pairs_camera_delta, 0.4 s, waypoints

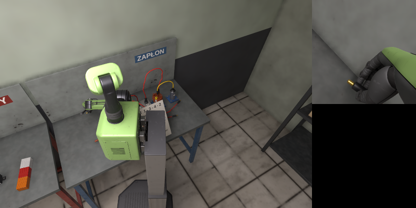R -546 55 1621, 3 54 84, -65 -63 43, 10, tips 15 34 124, 24 59 126, 7 58 126, -10 43 56. Base. Camera 1348, -1 -67 -75

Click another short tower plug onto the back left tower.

position x=+16 y=-75 z=-75 rotation rx=+15.8 ry=-1.3 rz=-19.8 grip=-10 thumb thumb_x=+3 thumb_y=+18 thumb_z=-6 index index_x=-2 index_y=-11 index_z=-4 middle middle_x=-1 middle_y=-8 middle_z=-4 ring ring_x=+0 ring_y=+0 ring_z=+0 | base forward=+0 left=+0 turn_left=+0.0
